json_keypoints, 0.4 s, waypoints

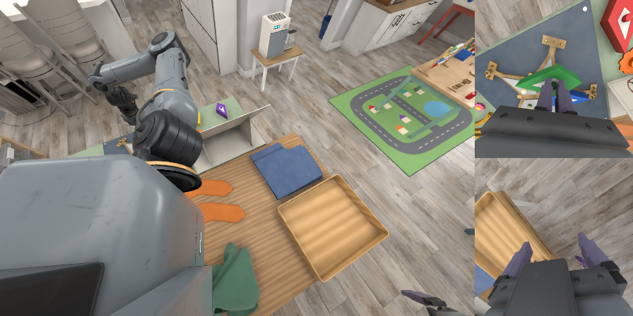R 628 -158 221, 14 2 -99, -2 -100 -2, 94. L -275 606 119, 0 0 -100, 98 -18 0, 12. Base. Head 86 63. Camera 164 63 781, 3 45 -89, 100 -7 0
{"right": {"points": [611.0, -160.4, 340.2, 629.4, -101.3, 222.6, 627.1, -215.3, 220.3]}, "left": {"points": [-275.0, 606.3, 238.8, -258.9, 603.4, 118.8, -290.5, 609.1, 118.7]}, "base": [0.0, 0.0, 0.000], "head": [1.499, 1.099]}

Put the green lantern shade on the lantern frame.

{"right": {"points": [611.3, -161.1, 340.7, 629.2, -101.9, 223.2, 626.8, -215.8, 220.7]}, "left": {"points": [-354.5, 558.6, 228.0, -346.4, 552.0, 108.1, -362.1, 564.5, 108.0]}, "base": [-0.1, -0.1, 0.000]}
